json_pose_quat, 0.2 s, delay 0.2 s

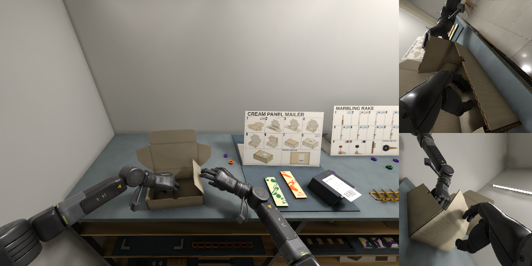R 525 -32 86, 57 65 -50, 7 57 82, 53, tips 15 13 124, 23 80 125, 6 81 125, -10 40 66, -21 39 59. L 508 142 20, 35 -2 -94, -9 99 -5, 25, tips 15 -27 124, 24 -67 126, 6 -66 125, -10 -40 66, -22 -39 60. Base. Head 0 35. Camera 77 1 650, 82 0 -57, 0 -100 0
{"right": {"position": [0.525, -0.032, 0.086], "rotation": [0.250, 0.165, 0.850, 0.433], "gripper": 0.053, "thumb": [0.015, 0.013, 0.124], "index": [0.023, 0.080, 0.125], "middle": [0.006, 0.081, 0.125], "ring": [-0.010, 0.040, 0.066], "little": [-0.021, 0.039, 0.059]}, "left": {"position": [0.508, 0.142, 0.020], "rotation": [0.177, -0.048, 0.983, -0.016], "gripper": 0.025, "thumb": [0.015, -0.027, 0.124], "index": [0.024, -0.067, 0.126], "middle": [0.006, -0.066, 0.125], "ring": [-0.010, -0.040, 0.066], "little": [-0.022, -0.039, 0.060]}, "base": [0.000, 0.000, 0.000], "head": [0.001, 0.609]}

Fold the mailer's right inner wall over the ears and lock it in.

{"right": {"position": [0.524, 0.002, 0.088], "rotation": [0.233, 0.160, 0.884, 0.371], "gripper": 0.054, "thumb": [0.015, 0.012, 0.124], "index": [0.024, 0.081, 0.125], "little": [-0.021, 0.039, 0.060]}, "left": {"position": [0.507, 0.141, 0.010], "rotation": [0.173, -0.047, 0.984, -0.009], "gripper": 0.035, "index": [0.027, -0.086, 0.127], "middle": [0.006, -0.067, 0.126], "ring": [-0.010, -0.041, 0.066], "little": [-0.021, -0.039, 0.059]}}
